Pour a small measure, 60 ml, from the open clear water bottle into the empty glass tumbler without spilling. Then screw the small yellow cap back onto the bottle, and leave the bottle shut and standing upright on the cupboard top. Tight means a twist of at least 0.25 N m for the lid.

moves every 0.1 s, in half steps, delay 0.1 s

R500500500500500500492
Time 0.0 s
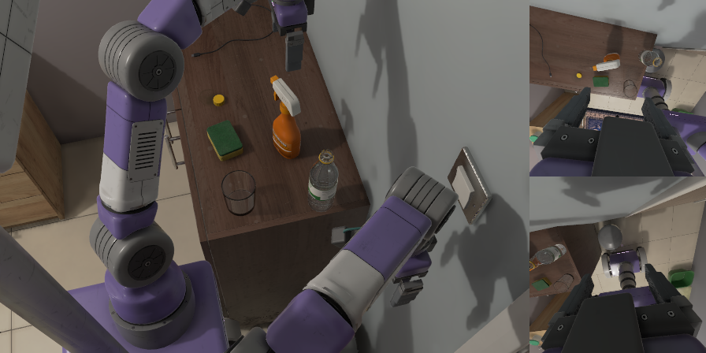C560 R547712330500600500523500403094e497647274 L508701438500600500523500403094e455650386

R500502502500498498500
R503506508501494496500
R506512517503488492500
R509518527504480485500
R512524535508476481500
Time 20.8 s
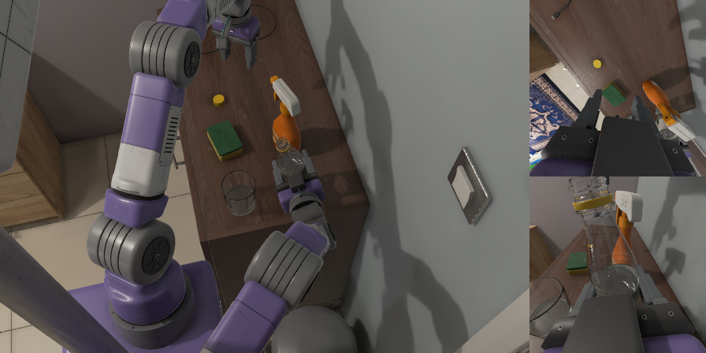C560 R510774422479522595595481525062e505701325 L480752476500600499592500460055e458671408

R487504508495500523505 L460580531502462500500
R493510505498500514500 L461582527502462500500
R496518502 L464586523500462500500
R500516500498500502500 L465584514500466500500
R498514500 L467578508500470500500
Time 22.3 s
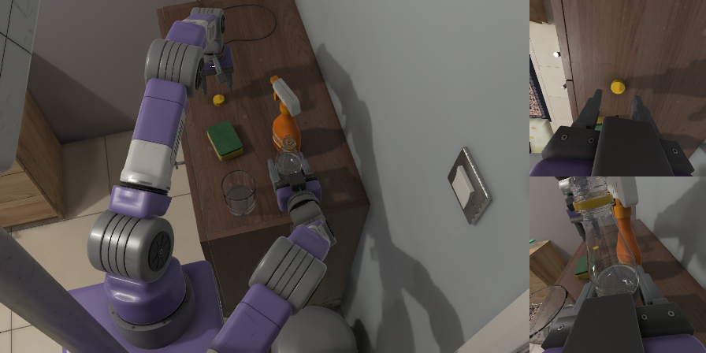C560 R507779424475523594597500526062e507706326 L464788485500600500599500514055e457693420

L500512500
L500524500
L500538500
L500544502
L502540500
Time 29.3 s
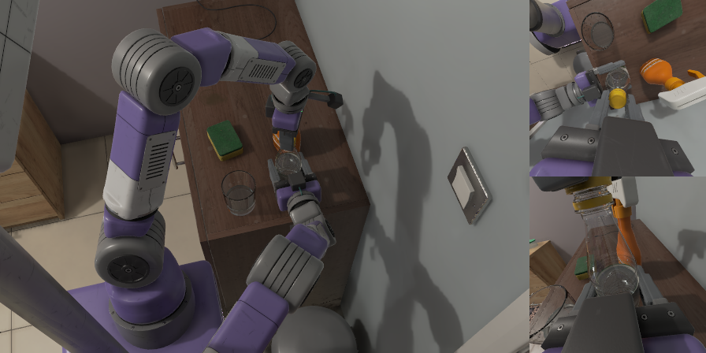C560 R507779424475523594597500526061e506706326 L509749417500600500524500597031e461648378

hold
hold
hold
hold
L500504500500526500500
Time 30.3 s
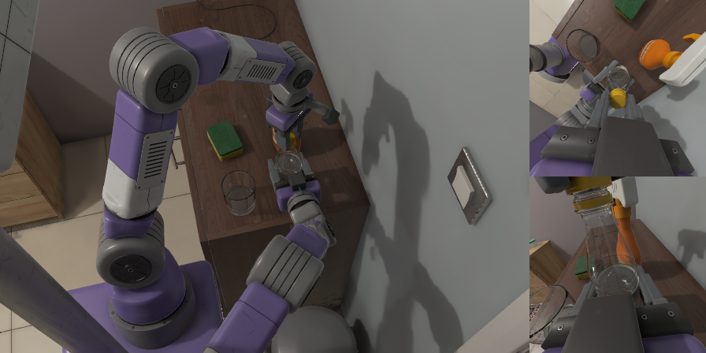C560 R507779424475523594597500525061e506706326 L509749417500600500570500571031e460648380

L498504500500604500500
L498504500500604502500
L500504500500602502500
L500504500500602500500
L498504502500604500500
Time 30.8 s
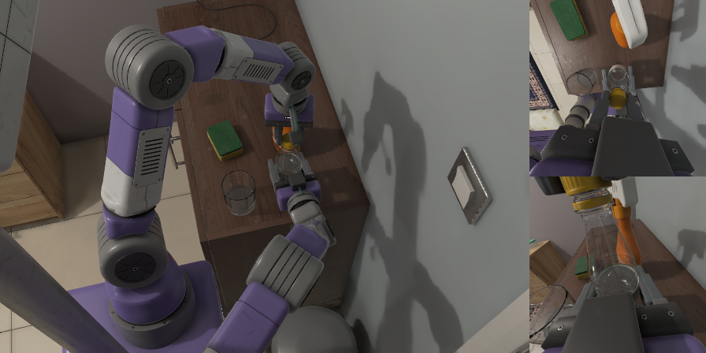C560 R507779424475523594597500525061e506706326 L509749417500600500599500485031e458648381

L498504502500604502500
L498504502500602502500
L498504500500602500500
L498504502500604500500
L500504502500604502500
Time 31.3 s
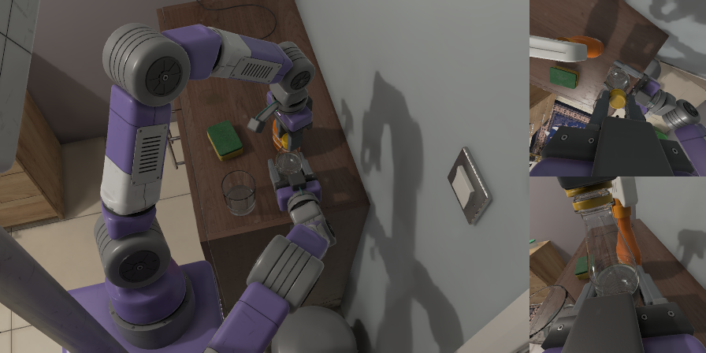C560 R507779424475523594597500525061e506706326 L509749417501600500545500411031e457649383

L500504502500602502500
L500504500502602500500
L498504502502604500500
L500504502500604502500
R500500500 L500504502500602502500
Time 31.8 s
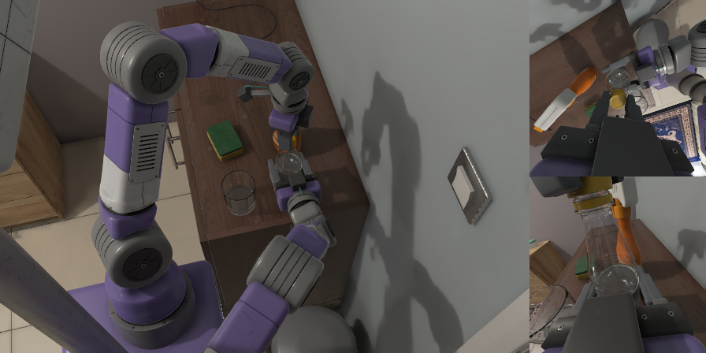C560 R507779424475523594597500525062e506706326 L509749417501600500453500412031e456649384

L500504500502602500500
L498504500502604500500
L500504502500602500500
L500504502500590500500
L500504500500576500500
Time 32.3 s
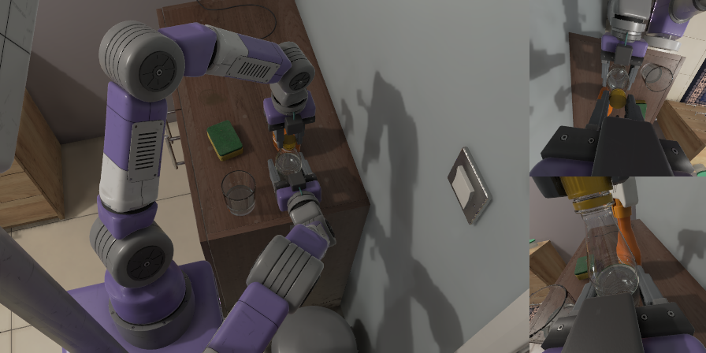C560 R507779424475523594597500525061e506706326 L509750418500600500401500486031e455650386

L500504500502558500500
L500504500500544500500
L500504500500534500500
L500504500500526500500
L500504500500518500500
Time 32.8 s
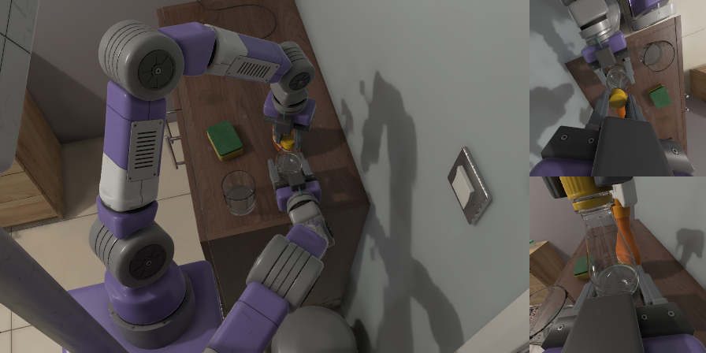C560 R508779424477523594597500524061e505706326 L509750418500600500406500533031e454650386

R500500500500496500500
hold
hold
L500500500500500500500
hold
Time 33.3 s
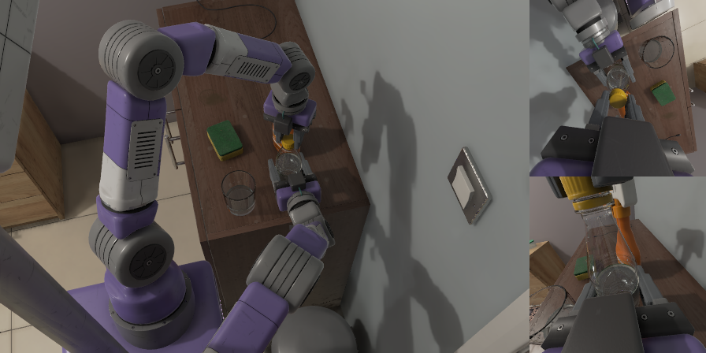C560 R508779424476523594597500524061e506706326 L510750418500600500408500539031e454650387

hold
hold
R498502500500498500525 L500500500500502500524
hold
hold
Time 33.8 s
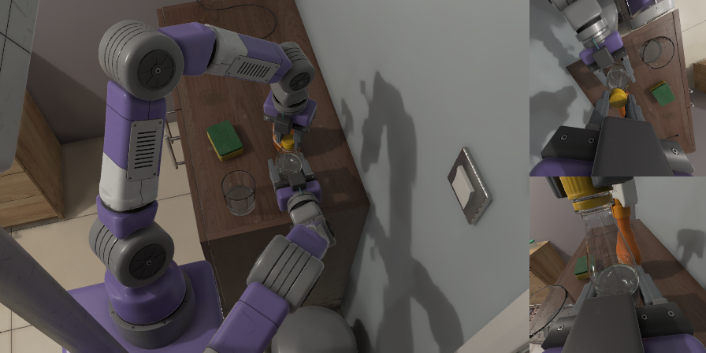C560 R508779424476523594597500525061e506706326 L510750418500600500407500538031e454650386

hold
R500500500
hold
hold
R503498492 L500496500500502500500
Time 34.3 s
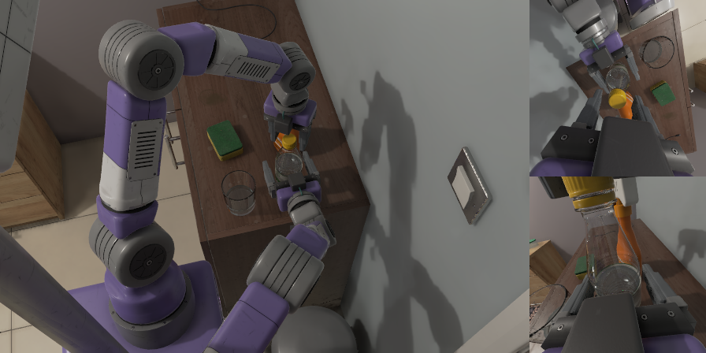C560 R507779424475523594597500526086e506706326 L510750418500600500408500538055e454650386

R506494481 L498488500
R511490460 L498472500500502500500
R515486442 L500458498
R518482431 L500450498
R518482429 L500450500
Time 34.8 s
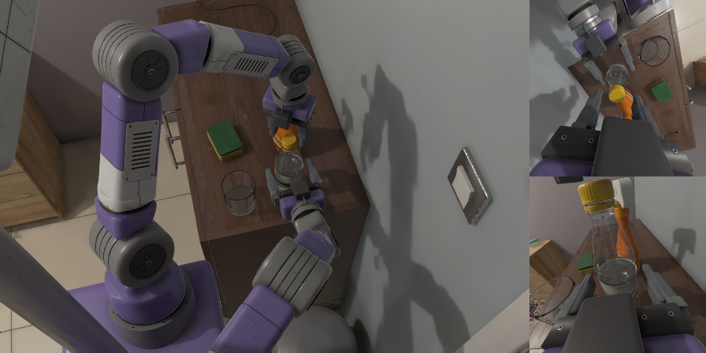C560 R510777416475523594597500526086e509701323 L509744418500600500408500540055e452649385

R514486446 L500460500
R510492467 L500476500
R504496483 L500488500
R501500494
hold
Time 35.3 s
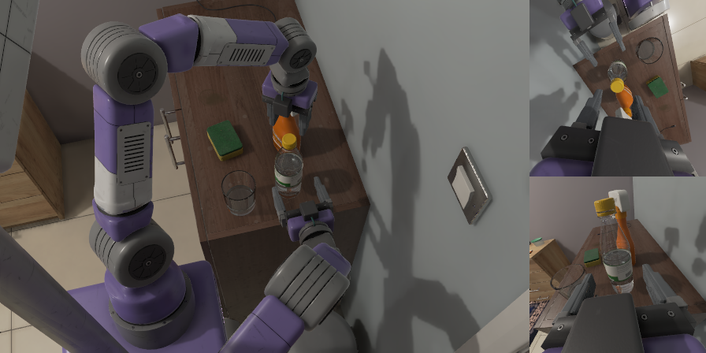C560 R513774404475523594597500526086e513694317 L509735418500600500408500540055e450647382

hold
hold
hold
hold
hold
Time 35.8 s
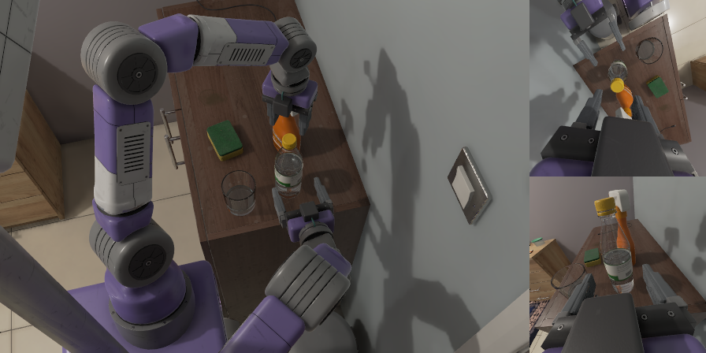C560 R513774403475523594597500526086e513694317 L509735418500600500408500540055e450647382

hold
hold
hold
hold
hold
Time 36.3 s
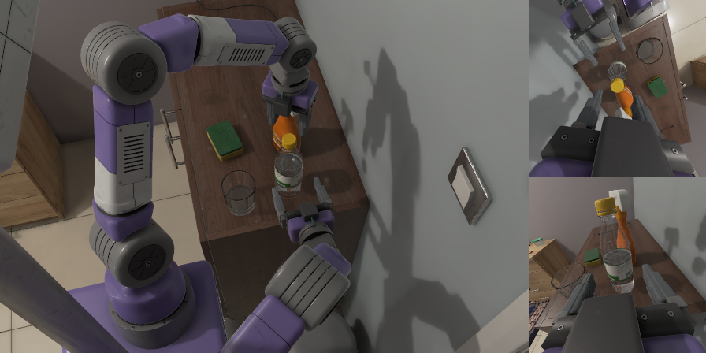C560 R513774403475523594597500526086e513694317 L509735418500600500408500540055e450647382

hold
hold
hold
hold
hold
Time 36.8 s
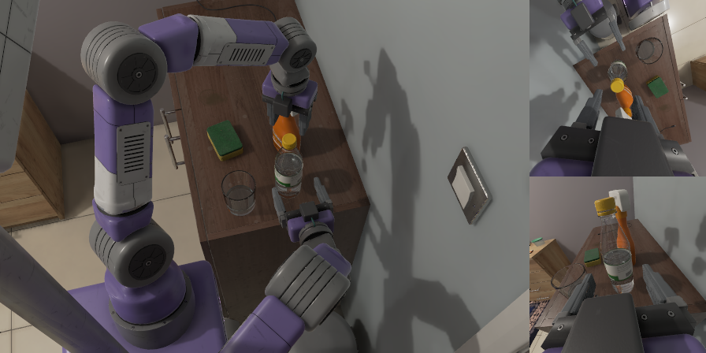C560 R513774403475523594597500526086e513694317 L509735418500600500408500540055e450647382

done
